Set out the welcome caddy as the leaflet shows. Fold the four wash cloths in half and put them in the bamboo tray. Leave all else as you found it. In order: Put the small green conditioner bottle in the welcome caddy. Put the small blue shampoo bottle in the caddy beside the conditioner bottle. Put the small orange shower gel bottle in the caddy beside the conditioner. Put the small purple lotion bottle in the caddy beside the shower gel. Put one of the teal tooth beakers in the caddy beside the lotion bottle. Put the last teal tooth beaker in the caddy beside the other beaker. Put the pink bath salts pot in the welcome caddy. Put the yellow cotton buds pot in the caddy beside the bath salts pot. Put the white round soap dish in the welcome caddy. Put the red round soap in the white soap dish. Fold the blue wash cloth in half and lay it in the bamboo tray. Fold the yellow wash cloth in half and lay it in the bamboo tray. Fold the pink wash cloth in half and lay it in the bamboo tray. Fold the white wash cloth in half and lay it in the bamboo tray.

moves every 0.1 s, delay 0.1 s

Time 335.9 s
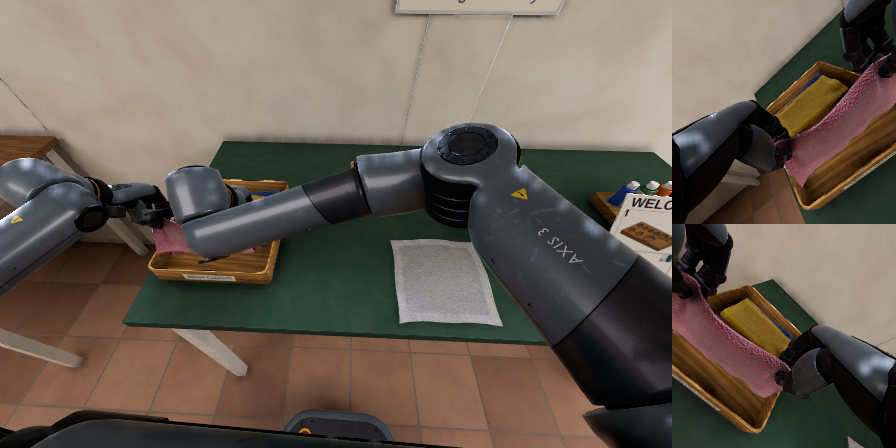C550 R445617347501600500492500600003t519543621i525562625m506562625r487555621e536548309 L400615349500600500486500401000t518456621i525439625m506441624r487446621e375572238 E504550

R500511499 L500511499
R500509499 L501510499
R500506499 L500506499
L500502500
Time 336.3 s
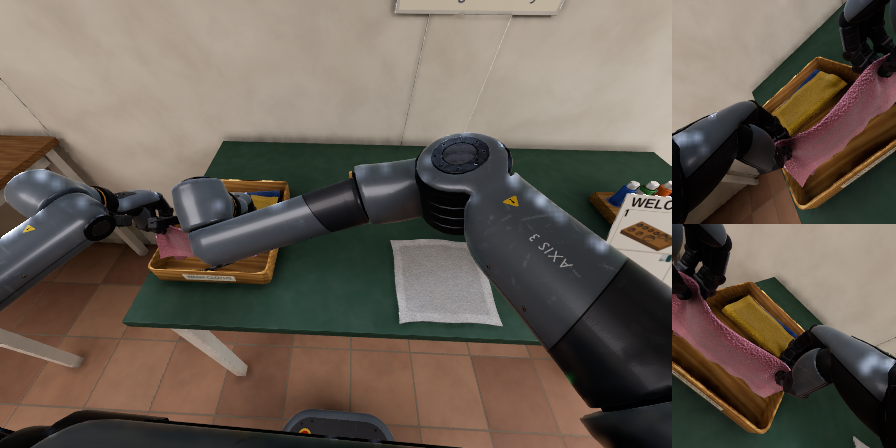C550 R445621347500600500492500600003t519543621i525562625m506562625r487555621e535552308 L399620349499600500486500401000t518456621i525439625m506441624r487446621e375574237 E504550

hold
R501500500
hold
hold
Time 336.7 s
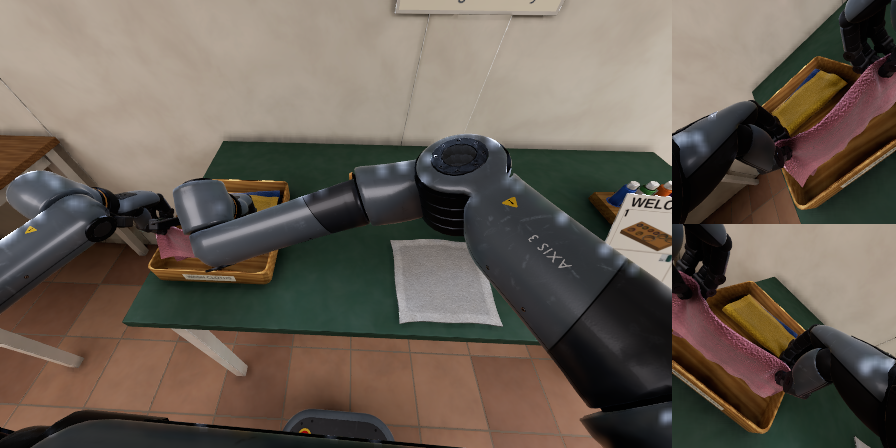C550 R445622347500600500492500600003t519543621i525562625m506562625r487555621e535552308 L399620349499600500486500401000t518456621i525439625m506441624r487446621e375574237 E504550

hold
hold
hold
hold
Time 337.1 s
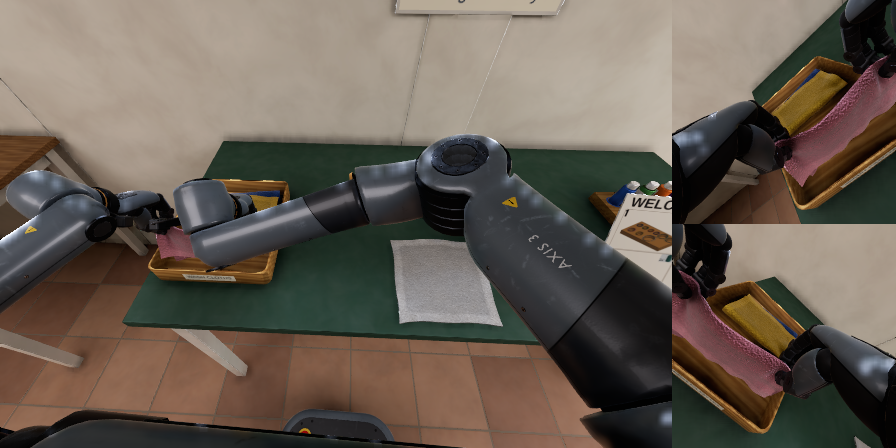C550 R445622347500600500492500600003t519543621i525562625m506562625r487555621e535552308 L399620349499600500486500401000t518456621i525439625m506441624r487446621e375574237 E504550

hold
hold
hold
hold
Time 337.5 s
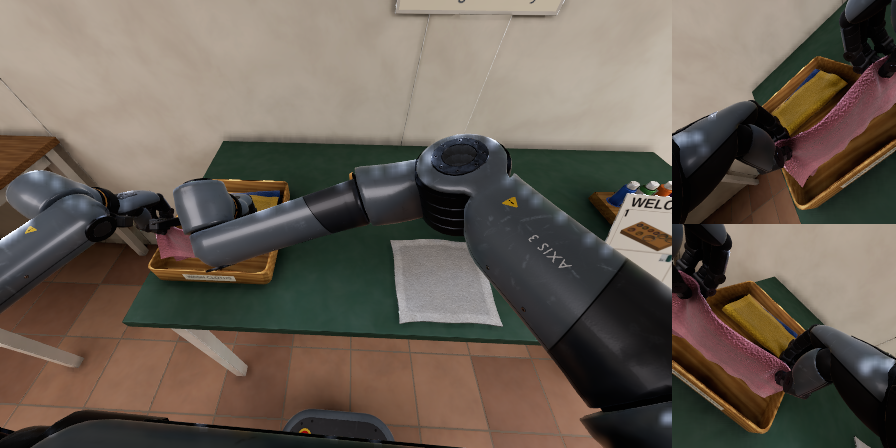C550 R445622347500600500492500600003t519543621i525562625m506562625r487555621e535552308 L399620349499600500486500401000t518456621i525439625m506441624r487446621e375574237 E504550

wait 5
R500501500 L500501499500500499500
R501503499 L501503499
R501505499 L501505498
R502506499 L502506498
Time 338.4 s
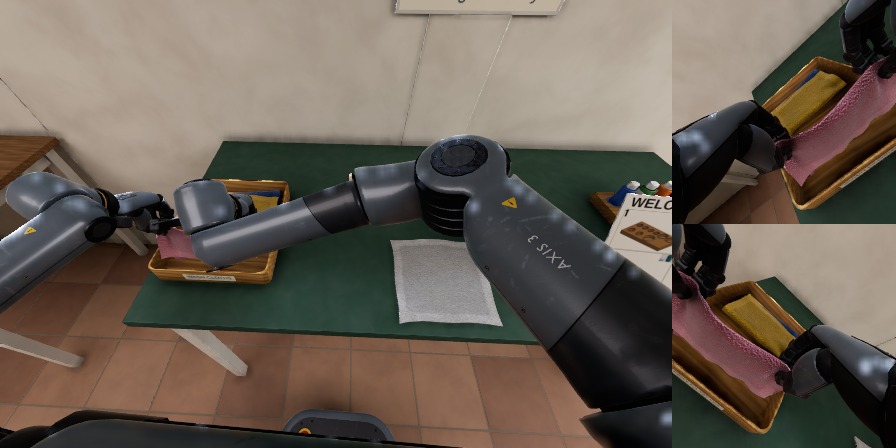C550 R445622346500600500492500600003t519543621i525562625m506562625r487555621e535552308 L400621349500600500486500401000t518456621i525439625m506441624r487446621e376574237 E504550

R502507499e500500500 L502507498
R502509499 L502509498
R502510499 L502511498
R502511500 L502511499
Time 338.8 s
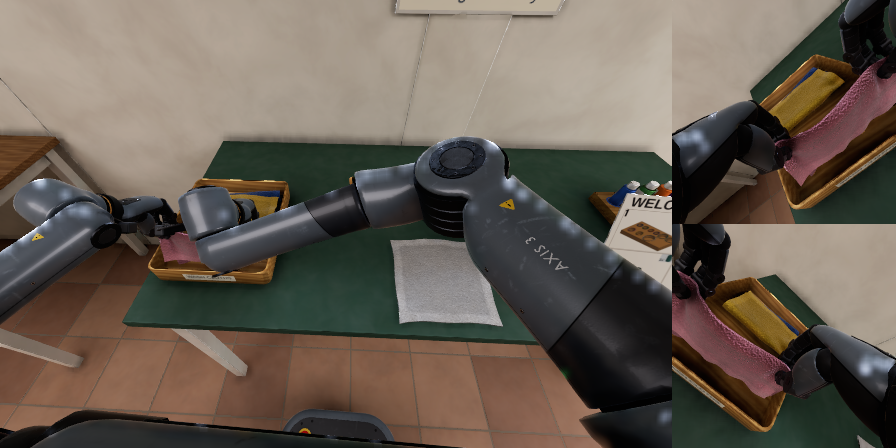C550 R445626346500600500492500600003t519543621i525562625m506562625r487555621e535553308 L400624348500600500486500401000t518456621i525439625m506441624r487446621e376576236 E504550

R501511502499500500500 L501511501
R501511504 L501511503499500500500
R501510505 L501511504
R500510505 L501510505
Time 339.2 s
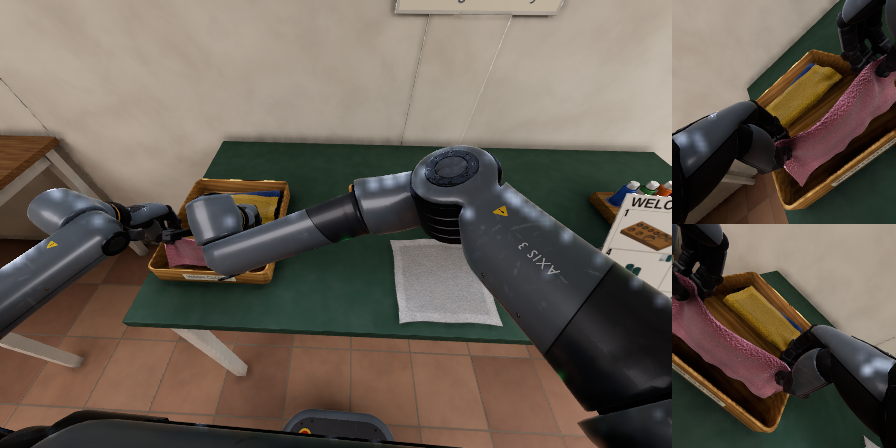C550 R446631347501600499492501600003t519543621i525562625m506562625r487555621e535556308 L401629349500600499487499401000t518456621i525439625m506441624r487446621e377578238 E504550

R500509506499500500500 L500510506499500500500
R501508507 L500509507
R501507509499500500500 L500508508499500500500
R501506510 L501506510
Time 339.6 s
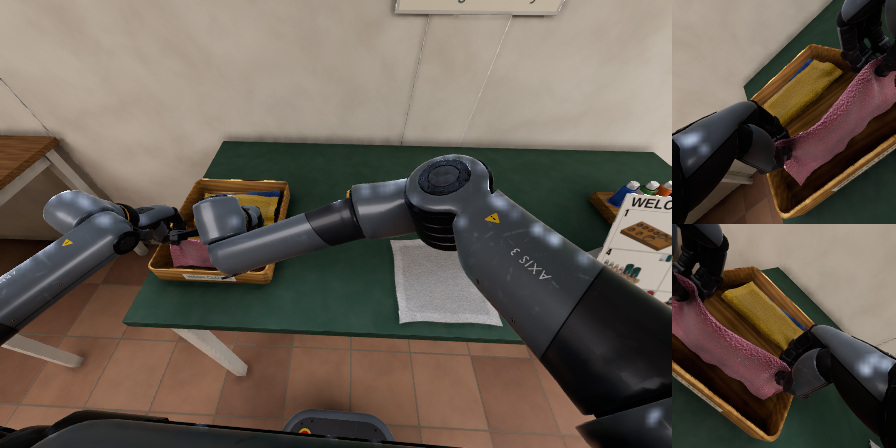C550 R446634350501600498492502600003t519543621i525562625m506562625r487555621e533558307 L401633352500600498487498401000t518456621i525439625m506441624r487446621e377580241 E504550

R501506510498500500500 L501505511499500500500
R501505510 L501505511
R500505511499500501500 L501505511499500501500
R501505511499500500500 L501505511498500501500e501501514
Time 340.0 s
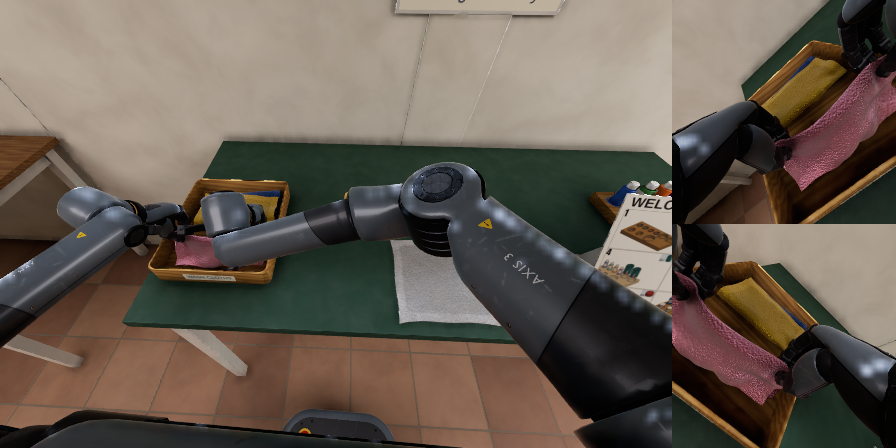C550 R446637354501600496492504600003t519543621i525562625m506562625r487555621e532560307 L401636356500600496486497401000t518456621i525439625m506441624r487446621e378581245 E504550

R501504510499500500500e494500498 L501505510e501500513
R500504509499500500500 L500504509499500500500
R500503508499500500500 L500503507
R501503506 L500503506499500500500
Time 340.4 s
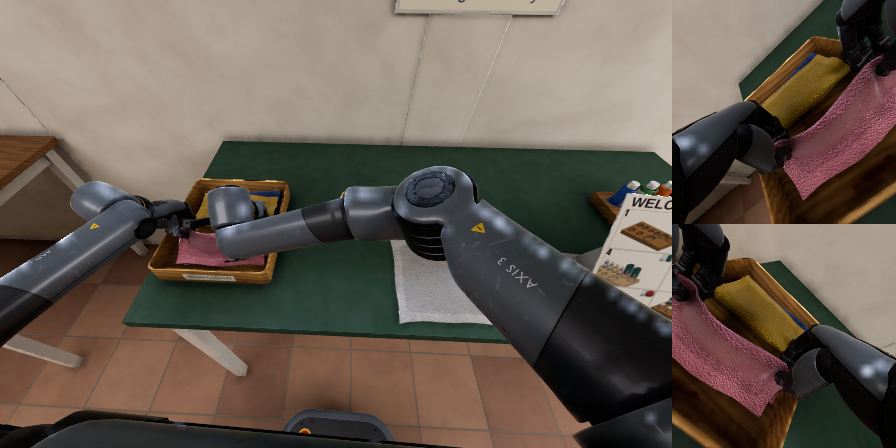C550 R446639358501600494492506600003t519543621i525562625m506562625r487555621e530561306 L401638360500600494487494401000t518456621i525439625m506441624r487446621e379582251 E504550

R500501505 L501502505
R500501503 L501502504
R500501502
hold
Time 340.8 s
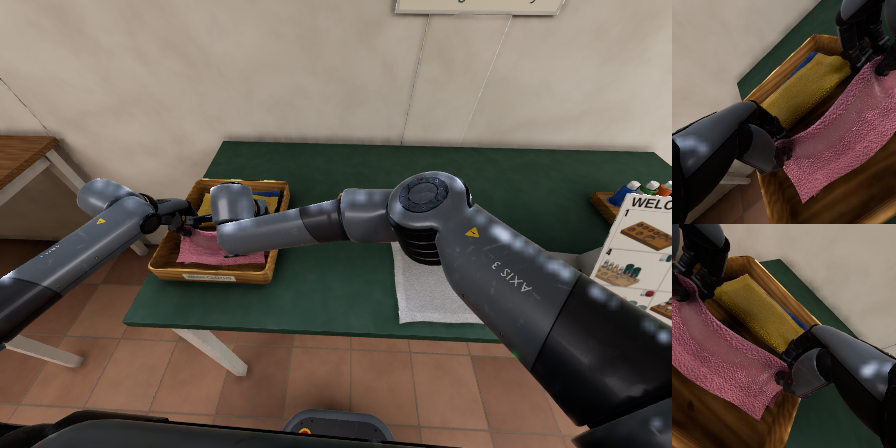C550 R446640360501600494492507599003t519543621i525562625m506562625r487555621e529562305 L401639362500600493487493401000t518456621i525439625m506441624r487446621e380583254 E504550

R501500500499500500500
hold
L500500500
hold
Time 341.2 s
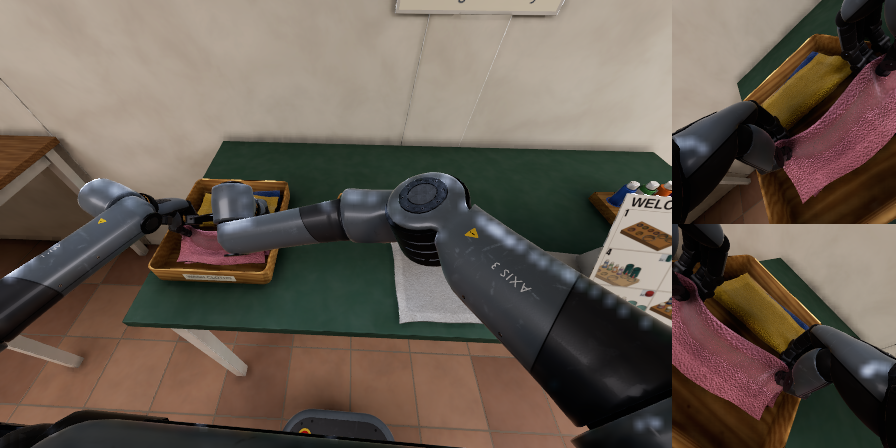C550 R447640361501600493492507599003t519543621i525562625m506561625r487555621e529562305 L401639362500600493487493401000t518456621i525439625m506441624r487446621e380583254 E504550

R500499501
R500499504
R500500507 L500499501
R501500510 L500500502
